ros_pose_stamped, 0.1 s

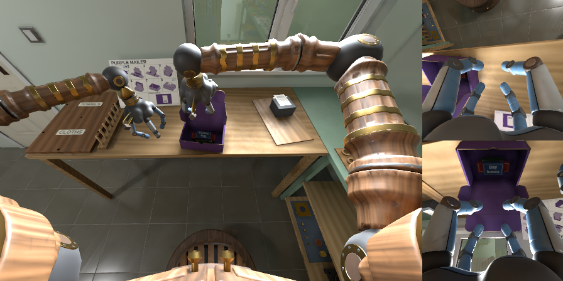R 670 45 1112, 48 -6 -87, 70 63 34, 69, tips 0 -44 179, 45 0 179, 0 45 179, -46 0 178. L 624 284 976, -2 -21 -98, -62 77 -15, 62, tips 0 41 179, 41 0 179, 0 -41 179, -41 0 179. Base. Head 0 52. Camera 112 3 1558, 61 0 -79, 0 -100 0
right_pose: {position: {x: 0.6700, y: 0.0448, z: 1.1116}, orientation: {x: 0.424, y: 0.870, z: 0.082, w: 0.237}}
right_gripper: {position: 0.0689}
right_thumb: {thumb_x: 0.0000, thumb_y: -0.0439, thumb_z: 0.1787}
right_index: {index_x: 0.0447, index_y: 0.0001, index_z: 0.1788}
right_middle: {middle_x: -0.0004, middle_y: 0.0446, middle_z: 0.1788}
right_ring: {ring_x: -0.0459, ring_y: -0.0002, ring_z: 0.1785}
left_pose: {position: {x: 0.6244, y: 0.2838, z: 0.9757}, orientation: {x: 0.327, y: -0.939, z: 0.097, w: 0.045}}
left_gripper: {position: 0.0619}
left_thumb: {thumb_x: 0.0000, thumb_y: 0.0406, thumb_z: 0.1787}
left_index: {index_x: 0.0411, index_y: 0.0003, index_z: 0.1791}
left_middle: {middle_x: 0.0002, middle_y: -0.0409, middle_z: 0.1792}
left_ring: {ring_x: -0.0410, ring_y: 0.0003, ring_z: 0.1788}
base: {forward: 0.0000, left: 0.0000, turn_left: 0.000}
head: {pan: -0.001, tilt: 0.907}

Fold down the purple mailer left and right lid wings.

right_pose: {position: {x: 0.7135, y: 0.0399, z: 1.1443}, orientation: {x: 0.425, y: 0.872, z: 0.078, w: 0.232}}
right_gripper: {position: 0.0641}
right_thumb: {thumb_x: 0.0000, thumb_y: -0.0423, thumb_z: 0.1787}
right_index: {index_x: 0.0420, index_y: 0.0001, index_z: 0.1787}
right_middle: {middle_x: 0.0001, middle_y: 0.0424, middle_z: 0.1787}
right_ring: {ring_x: -0.0439, ring_y: -0.0002, ring_z: 0.1784}
left_pose: {position: {x: 0.6247, y: 0.2835, z: 0.9755}, orientation: {x: 0.327, y: -0.939, z: 0.097, w: 0.045}}
left_index: {index_x: 0.0414, index_y: 0.0004, index_z: 0.1789}
left_middle: {middle_x: 0.0002, middle_y: -0.0414, middle_z: 0.1791}
left_ring: {ring_x: -0.0411, ring_y: 0.0002, ring_z: 0.1788}
head: {pan: -0.003, tilt: 0.907}
